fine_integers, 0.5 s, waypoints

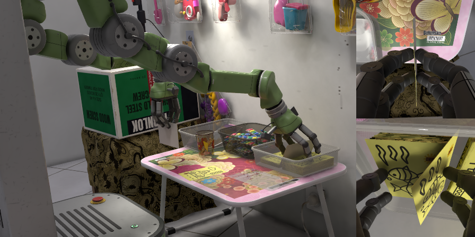R 677 -206 346, 44 -14 -89, 1 99 -15, 70, tips 19 -43 146, 18 43 147, -18 43 146, -18 -42 147. L 476 247 412, 0 0 -100, -100 0 0, 0, tips 18 6 148, 18 -9 149, -18 -6 149, -18 9 149. Camera -392 -1365 822, 48 85 -21, 85 -51 -10
67662,-20616,34575,-340,26834,-2106,6966,1866,-4252,14645,1842,4314,14654,-1842,4294,14629,-1842,-4236,14652,47594,24652,41218,22181,-22207,18,0,1833,582,14832,1842,-867,14882,-1842,-646,14853,-1842,866,14859

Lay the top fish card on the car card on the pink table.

67693,-19715,34546,-428,26762,-2469,5352,1866,-3500,14647,1842,3540,14656,-1842,3505,14631,-1842,-3448,14654,47598,24652,41210,22180,-22205,12,0,1835,-395,14409,1842,490,14304,-1842,598,14290,-1842,-355,14279
